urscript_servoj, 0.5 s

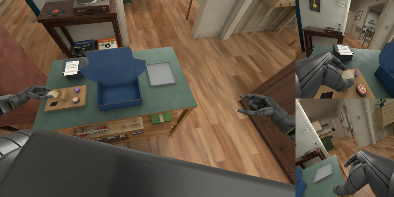R joints -45 52 35 129 98 -33 31, 389 -291 231, 23 85 -47, 97 -26 0, 35, tips 12 6 104, 12 72 105, 5 36 62, -9 34 56, -18 32 50. L joints -57 62 35 77 -25 46 145, 333 560 114, 35 -72 -60, -90 -44 0, 11, tips 15 -23 105, 14 -56 105, 6 -38 53, -8 -36 46, -18 -35 43. Torso joints 776. Base. Camera 116 14 629, 49 10 -87, 20 -98 0
servoj([-0.7878, 0.9142, 0.6130, 2.2528, 1.7131, -0.5793, 0.5354]) # right
rq_move(144) # right
set_thumb([0.012, 0.006, 0.104]) # right
set_index([0.012, 0.072, 0.105]) # right
set_middle([0.005, 0.036, 0.062]) # right
set_ring([-0.009, 0.034, 0.056]) # right
set_little([-0.018, 0.032, 0.050]) # right
servoj([-0.9952, 1.0898, 0.6190, 1.3360, -0.4359, 0.8000, 2.5273]) # left
rq_move(219) # left
set_thumb([0.015, -0.023, 0.105]) # left
set_index([0.014, -0.056, 0.105]) # left
set_middle([0.006, -0.038, 0.053]) # left
set_ring([-0.008, -0.036, 0.046]) # left
set_little([-0.018, -0.035, 0.043]) # left
set_torso([0.776])
set_base([0.000, 0.000, 0.0000])

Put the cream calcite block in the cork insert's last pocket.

set_little([-0.018, 0.033, 0.050]) # right
servoj([-0.6262, 1.1085, 0.2919, 0.9571, -0.4811, 0.9562, 2.3641]) # left
rq_move(255) # left
set_thumb([0.015, -0.044, 0.098]) # left
set_index([0.017, -0.035, 0.097]) # left
set_little([-0.018, -0.035, 0.044]) # left
